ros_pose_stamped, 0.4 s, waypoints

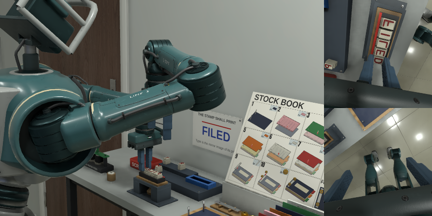R 352 -5 304, 0 0 -100, 0 -100 0, 110. L 409 286 96, 0 0 -100, -93 -36 0, 18. Base. Camera -81 -1192 651, 34 91 -22, 94 -35 1
right_pose: {position: {x: 0.3524, y: -0.0045, z: 0.3043}, orientation: {x: -1.000, y: 0.000, z: 0.000, w: 0.000}}
right_gripper: {position: 0.1100}
left_pose: {position: {x: 0.4090, y: 0.2859, z: 0.0956}, orientation: {x: -0.823, y: 0.567, z: -0.001, w: 0.002}}
left_gripper: {position: 0.0179}
base: {forward: 0.0000, left: 0.0000, turn_left: 0.000}

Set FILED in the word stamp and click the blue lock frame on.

left_pose: {position: {x: 0.4090, y: 0.2859, z: 0.0945}, orientation: {x: -0.824, y: 0.567, z: -0.001, w: 0.002}}
left_gripper: {position: 0.0300}
base: {forward: -0.0003, left: 0.0000, turn_left: 0.000}
